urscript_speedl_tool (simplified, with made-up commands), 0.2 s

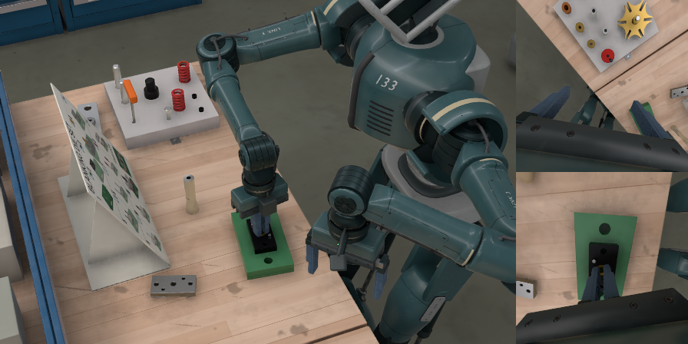R -32 1290 1250, 0 100 -1, 87 0 48, 7. L 115 1097 942, 0 100 2, -88 -1 48, 110. Base. Camera 1343, -2 67 74, 100 3 0

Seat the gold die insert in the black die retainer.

right: speedl(in_tool([0.000, 0.000, 0.025, 0.00, 0.00, 0.00]), a=5)
right: rq_move(235)
left: speedl(in_tool([0.000, 0.000, 0.000, 0.00, 0.00, 0.00]), a=5)
left: rq_move(0)
set_base([0.000, 0.000, 0.00])
